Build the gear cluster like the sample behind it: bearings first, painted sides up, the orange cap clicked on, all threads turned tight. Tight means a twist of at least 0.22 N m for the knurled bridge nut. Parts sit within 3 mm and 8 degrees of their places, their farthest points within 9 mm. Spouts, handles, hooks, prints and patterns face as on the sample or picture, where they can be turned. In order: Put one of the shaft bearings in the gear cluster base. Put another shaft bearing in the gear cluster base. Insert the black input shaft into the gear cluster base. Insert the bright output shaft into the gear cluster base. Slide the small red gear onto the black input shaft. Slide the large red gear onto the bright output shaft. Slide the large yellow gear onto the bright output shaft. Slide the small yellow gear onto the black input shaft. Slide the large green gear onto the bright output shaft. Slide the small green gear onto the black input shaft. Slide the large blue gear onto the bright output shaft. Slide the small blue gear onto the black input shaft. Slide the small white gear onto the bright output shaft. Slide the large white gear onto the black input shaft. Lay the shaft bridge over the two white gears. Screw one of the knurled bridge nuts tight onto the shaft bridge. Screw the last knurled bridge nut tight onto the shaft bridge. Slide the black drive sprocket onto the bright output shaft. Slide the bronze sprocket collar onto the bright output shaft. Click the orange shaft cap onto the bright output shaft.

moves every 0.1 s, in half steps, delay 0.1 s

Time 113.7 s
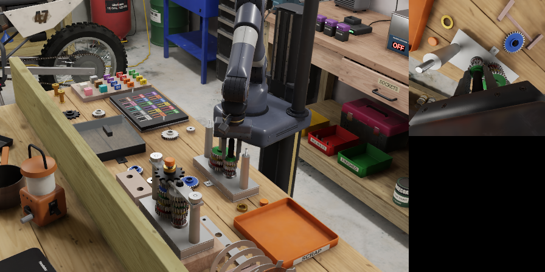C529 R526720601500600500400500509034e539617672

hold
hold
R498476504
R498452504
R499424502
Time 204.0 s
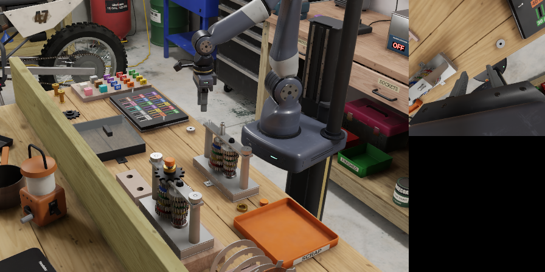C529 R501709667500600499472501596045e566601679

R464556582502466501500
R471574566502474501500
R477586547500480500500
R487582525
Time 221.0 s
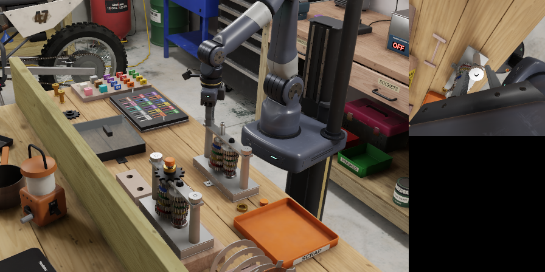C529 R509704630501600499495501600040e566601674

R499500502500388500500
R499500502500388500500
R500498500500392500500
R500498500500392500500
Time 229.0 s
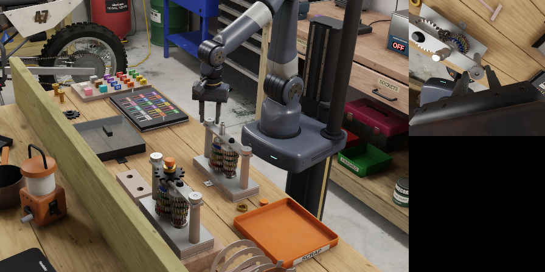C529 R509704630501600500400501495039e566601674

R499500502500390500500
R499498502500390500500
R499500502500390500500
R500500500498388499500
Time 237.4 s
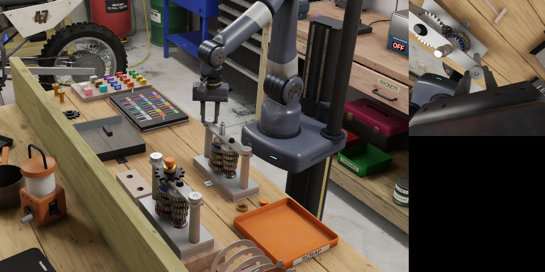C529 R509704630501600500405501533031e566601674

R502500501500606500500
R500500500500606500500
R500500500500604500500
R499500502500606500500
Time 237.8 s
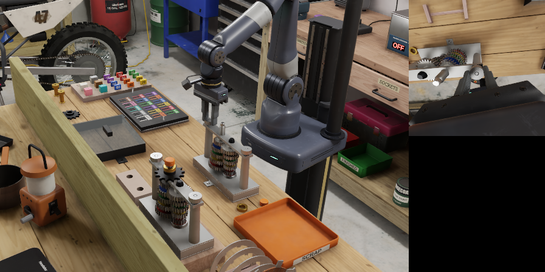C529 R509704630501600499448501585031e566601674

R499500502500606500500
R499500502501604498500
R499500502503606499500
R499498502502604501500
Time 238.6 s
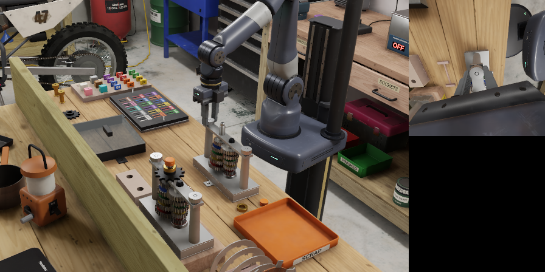C529 R509704629501600499582500557031e566601674

hold
hold
R501498503501546498500
R501498503501582498500
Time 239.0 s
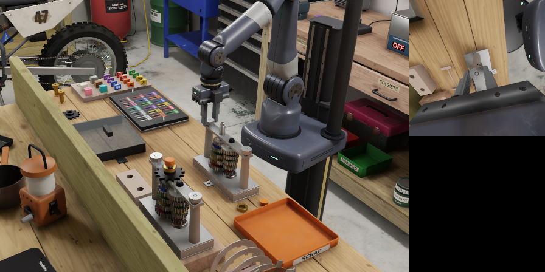C529 R509704629501600499586500552031e566601674

R501498503500564500500
hold
R501498503501512498500
hold
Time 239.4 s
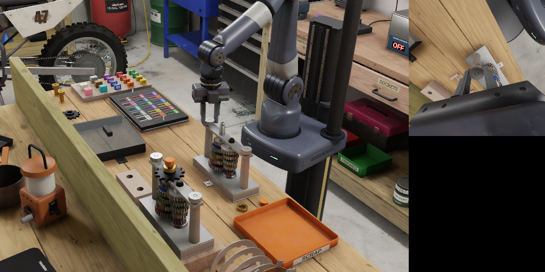C529 R509704630500600499598500521031e566601674

hold
R501498503500506500510
R501498503500506500509
hold
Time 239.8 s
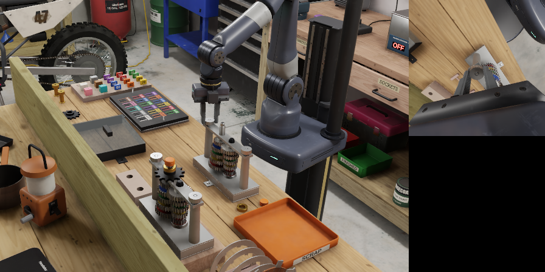C529 R509704630501600499598500519037e566601674

hold
R500498500
R500484500
R499470502
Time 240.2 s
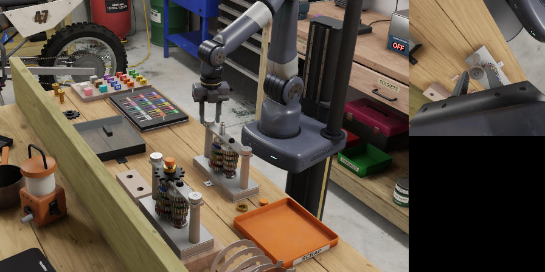C529 R509703630501600499599499517040e566601674

R501466503
R500470500
R500482500
hold
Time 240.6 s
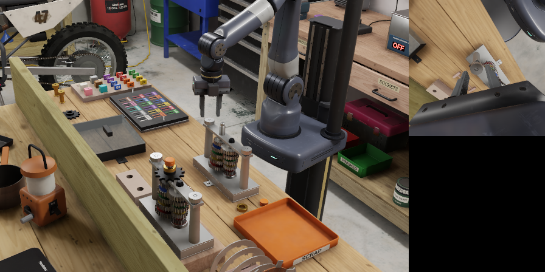C529 R509697630501600499599500517040e569601676

R499498502
hold
B500499500
B499493500
B497482500
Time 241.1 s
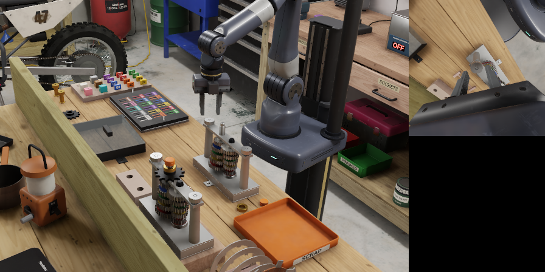C529 R509696630501600499599499517040e568601677

R498500504 B494469500
B492457500
B491448500
B490442500
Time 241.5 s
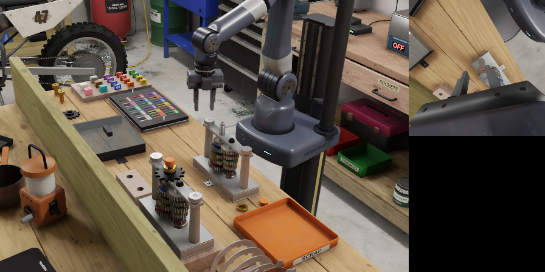C529 R502696643501600500599500517040e559601692

B489439500
B489439500
B489440500
B491447500
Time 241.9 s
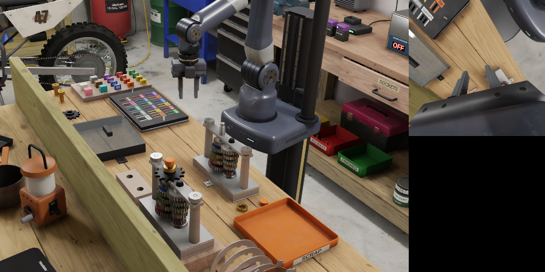C529 R487696666501600499599499517040e545601715

B492455500
B494464500
B496476500
B498489500
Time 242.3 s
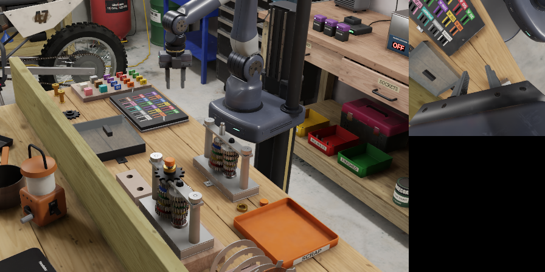C529 R477696682501600499599499517040e537601729

hold
hold
hold
hold
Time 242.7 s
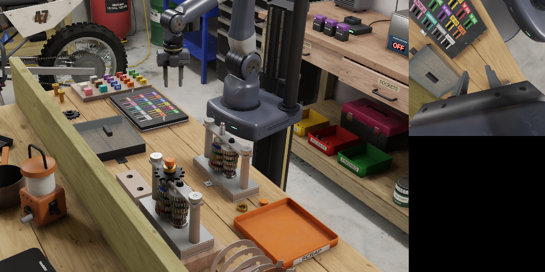C529 R477696683501600499599499517040e536601730

R482506507500498500504
R459514514502494501500
R432524520504492502500
R417530525506488501500
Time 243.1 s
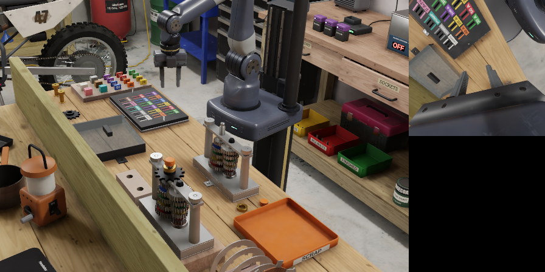C529 R471698685500600500598500520044e530601726

R409532528506486501500
R405534528505486502500
R406534529505488504500
R406534529505488502500
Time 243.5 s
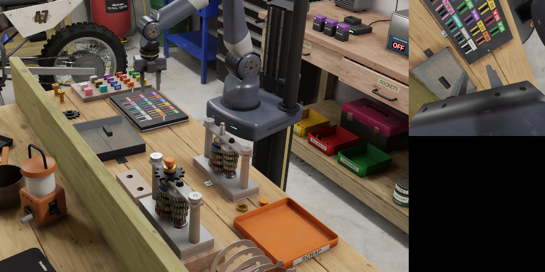C529 R451706690499600504596499529044e514606720

R406532529505488502500
R407532527505488504500
R409532528505486504500
R409532528505486504500
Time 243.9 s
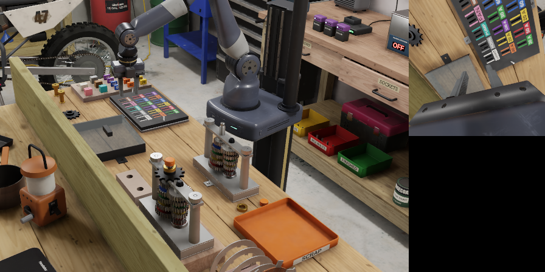C529 R428714697497600508592500539044e498613717

R406534529505488504500
R408532529505488502500
R406532529505486502500
R406532529505486504500
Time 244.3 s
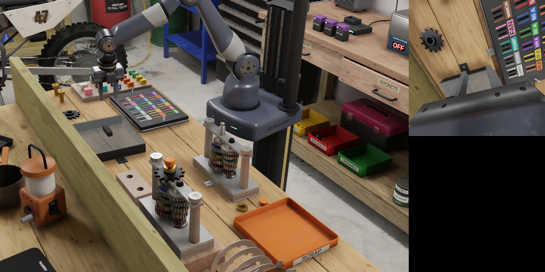C529 R410720703495599511588499547044e482624717

R409534528505488504500
R407534527504488506500
R407532527504486506500
R414530527505486504500
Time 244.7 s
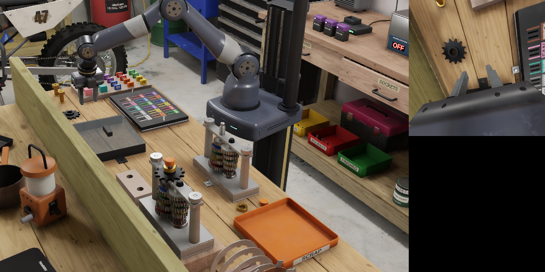C529 R389728708491599514583500555044e469639718

R427526522505490504500
R447518516503494503500
R470508509501496503500
R487502505
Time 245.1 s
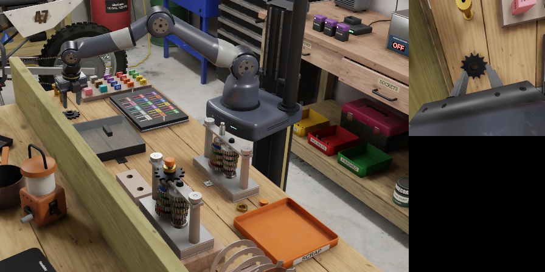C529 R374733713488598516579500561044e461652719

R497498501
hold
hold
hold
hold
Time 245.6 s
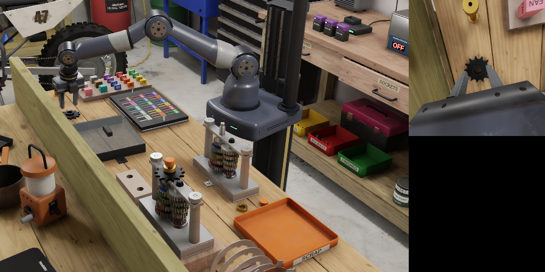C529 R373734713488598516579500561044e460652719

hold
R504496500
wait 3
R502516501
R504532502
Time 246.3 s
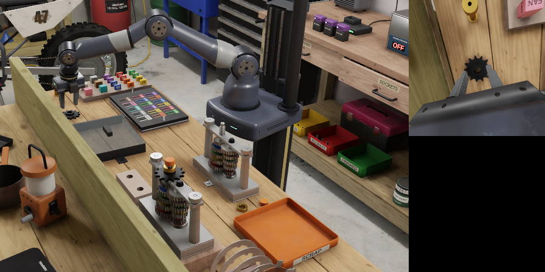C529 R374735713487598516579500561044e460652718

R504536502
R502530501
R500516500
R502504501
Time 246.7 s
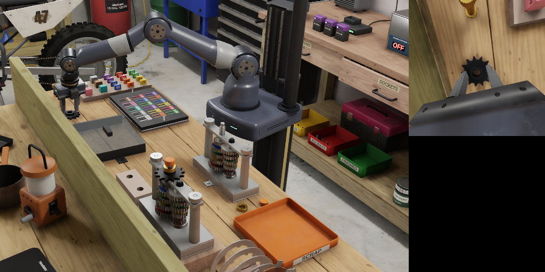C529 R374741713488598516579500561044e459655718

hold
R502498501500498500460
R502498501500498500460
R502498501500500500460
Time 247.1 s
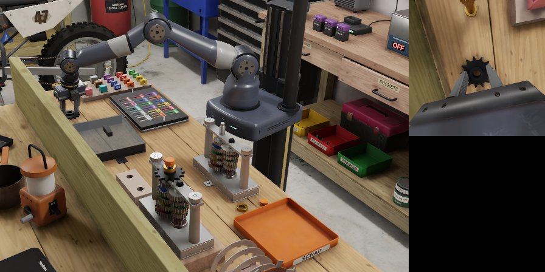C529 R374741713487598516578500562037e459655718

hold
hold
hold
R508478497
R519458491
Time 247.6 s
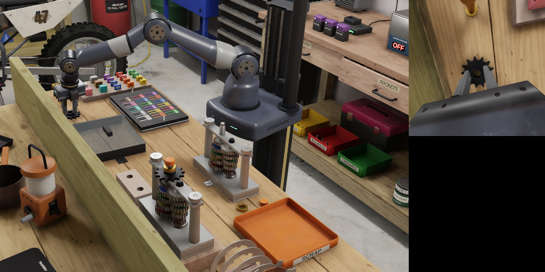C529 R374741713488598516579500562032e460654718

R546452470
R571460453
R584464443
R586468444
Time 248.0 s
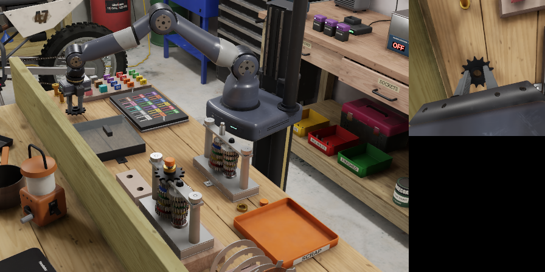C529 R385732705487598516579500562032e469639714

R587468442
R588468440
R587468442
R587466442
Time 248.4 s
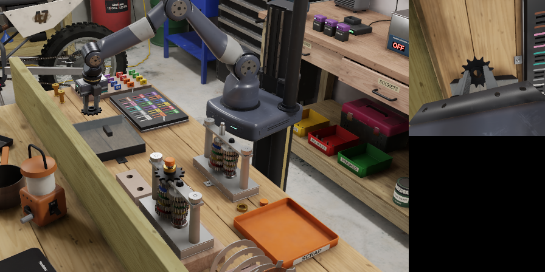C529 R406725691487598516579500562032e482627709

R589466443
R589468443
R587468442
R584468443
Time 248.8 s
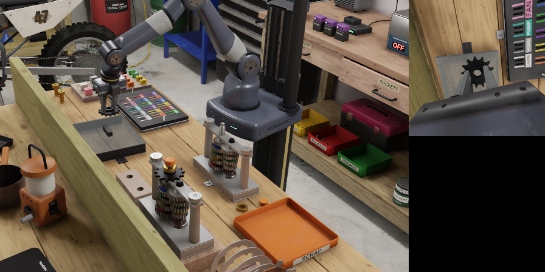C529 R422720680487598516579500562032e495618706

R586468444
R586468444
R586468444
R583470445
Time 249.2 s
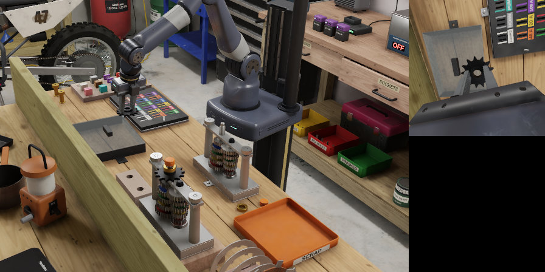C529 R441713667487598516579500562032e506613704

R587470442
R585468441
R584468443
R583468445
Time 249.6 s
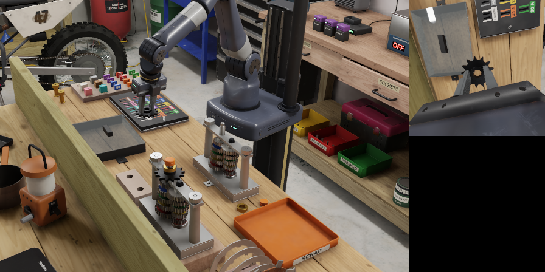C529 R462706653488598516579500562032e516610702

R584470443
R586468444
R586468444
R583468445
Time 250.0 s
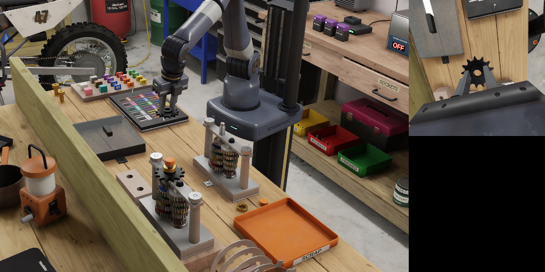C529 R481699640488598516579500562032e524609700

R583470445
R584470443
R584470443
R583470445
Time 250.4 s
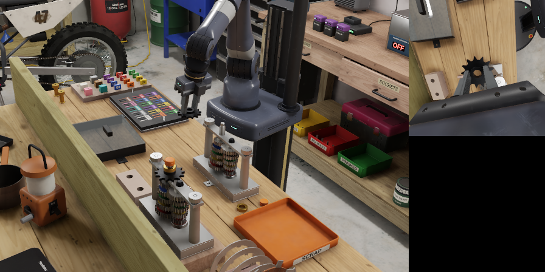C529 R499693628488598516579499562032e530610695

R583468445
R581472446
R565490457
R545506472
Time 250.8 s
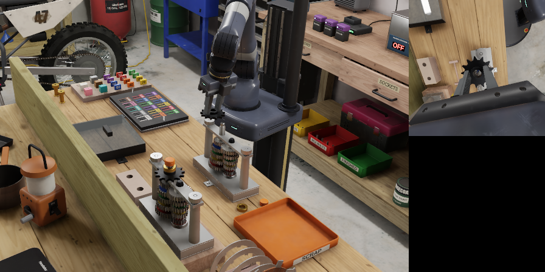C529 R515688617488598516579499562032e535613688

R521512487
R506508496
R499504502
hold
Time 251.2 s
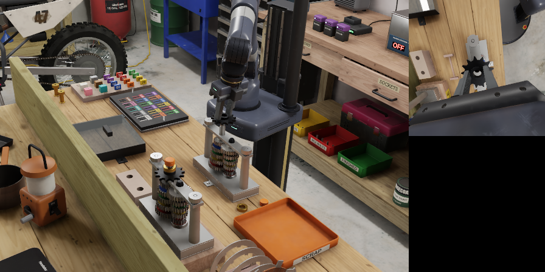C529 R519690614488598516579499562032e536614686

hold
hold
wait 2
R498498505
hold
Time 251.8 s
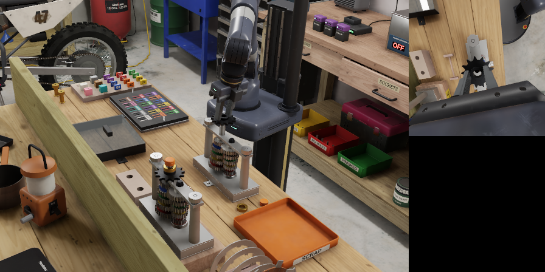C529 R519691614488598516579499562032e536614687

hold
R499496502
hold
R499500502
R499512502500502500500
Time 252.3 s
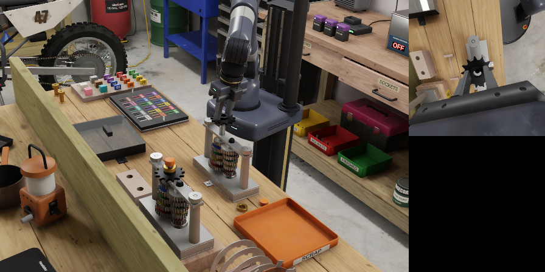C529 R519690615488598516579499562032e536614687

R497526501
R497538501
R499542502
R501538503
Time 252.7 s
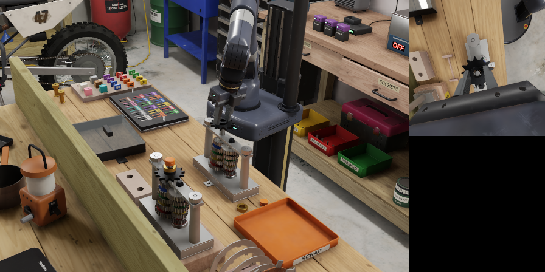C529 R518697614488598517579499561032e535615684

R500532504500500500510
R499518502498500499508
hold
hold
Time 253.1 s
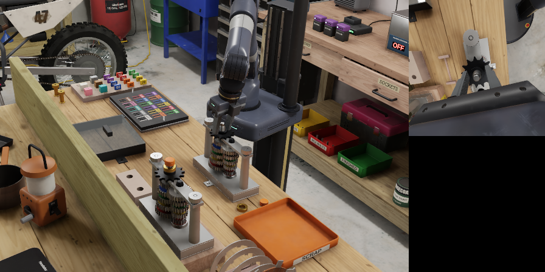C529 R518703614489598516579499561040e535616683

hold
hold
R503478497
R506460485498502499505
R515460456495504498500
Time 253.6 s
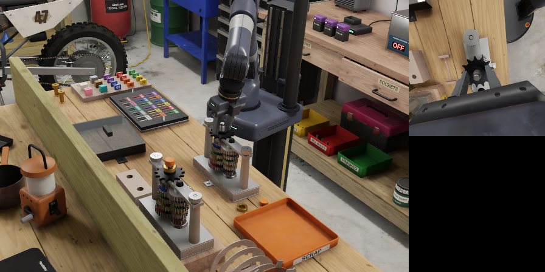C529 R519700613489598516579499561040e535616684

R526468426492506494500
R532472407491506491500
R531474406490506493500
R533480405490506493500
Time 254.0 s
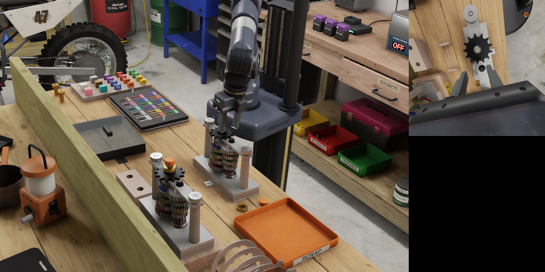C529 R525693597494599511582499558045e536624672

R532488409490508493500
R531510411488508493500
R530534417488506493500
R524562436491504496500
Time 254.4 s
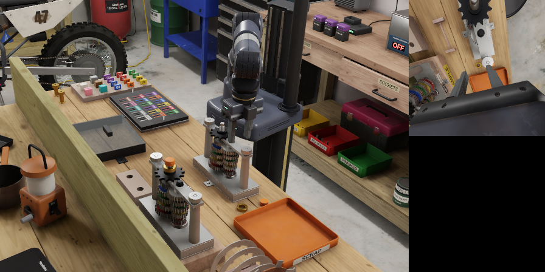C529 R532693576499600503585499553045e537642657

R513584460495504498500
R506596481496502498500
R502600495
R499600502
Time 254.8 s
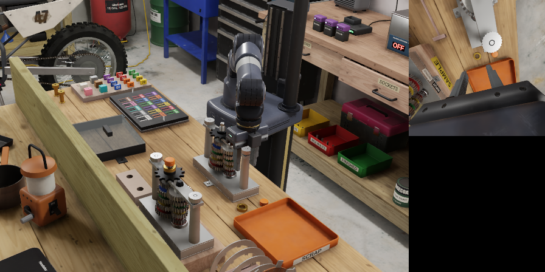C529 R534712568501600500586499551045e538650652

R498600504
R499582502
R501560503
R501534503
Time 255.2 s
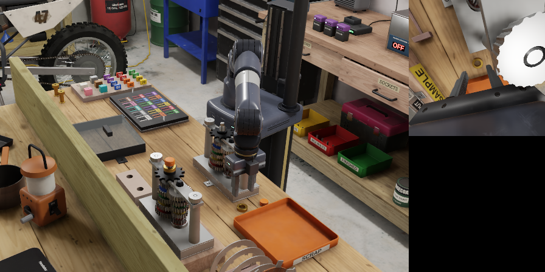C529 R534733568501600500586499551045e538654650

R501512503
hold
R499500502
R499498502
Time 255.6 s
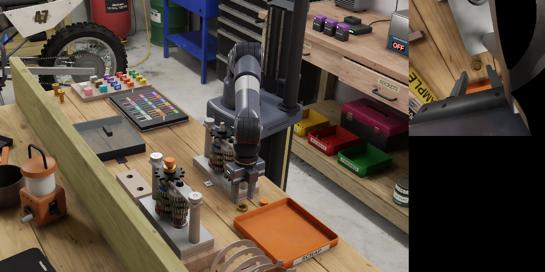C529 R535735568501600500586499551045e538655650

hold
hold
hold
R500516504
R500532504
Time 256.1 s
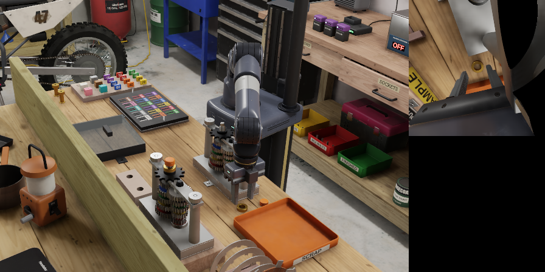C529 R534735568501600500586499551045e537655650

R501538503
R501530503
R501516503
hold
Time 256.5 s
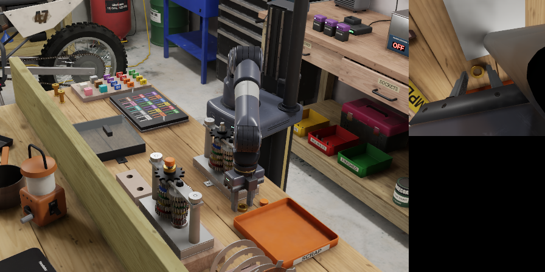C529 R535743568501600500586499551045e538658649

R499498502
R499498502500500500460
R499498502500500500460
R501498503500500500460
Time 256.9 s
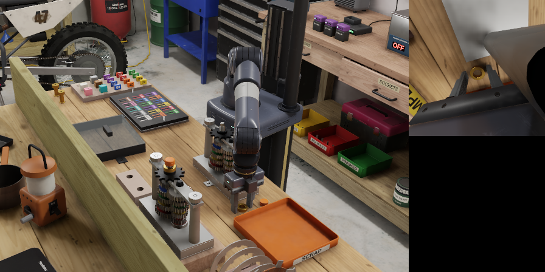C529 R534743568501600500586499551036e537658648

R501498503500500500464
hold
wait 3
R499476502
R499452502
